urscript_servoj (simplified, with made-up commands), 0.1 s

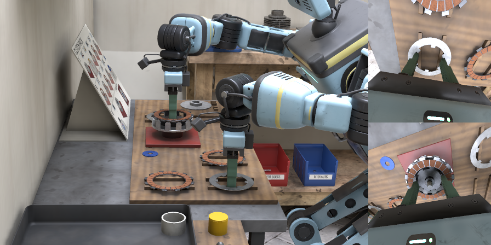R joints 138 -4 -92 58 -79 94 -115, 582 57 873, 0 0 -100, -5 -100 1, 55. L joints 140 73 -101 116 95 -91 35, 458 376 813, 0 0 -100, -13 -99 0, 53. Torso joints 255. Base. Camera 667 1685 1374, -7 -95 -31, -100 6 3
right: servoj([2.4011, -0.0717, -1.6028, 1.0083, -1.3775, 1.6436, -2.0106])
right: rq_move(127)
left: servoj([2.4431, 1.2775, -1.7557, 2.0250, 1.6555, -1.5821, 0.6135])
left: rq_move(132)
set_torso([0.255])
set_base([0.000, 0.000, 0.0000])

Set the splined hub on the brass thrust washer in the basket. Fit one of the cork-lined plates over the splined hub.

right: servoj([2.3908, -0.0623, -1.6089, 1.0319, -1.3889, 1.6243, -2.0010])
right: rq_move(115)
left: servoj([2.4416, 1.2770, -1.7569, 2.0239, 1.6552, -1.5804, 0.6129])
left: rq_move(121)
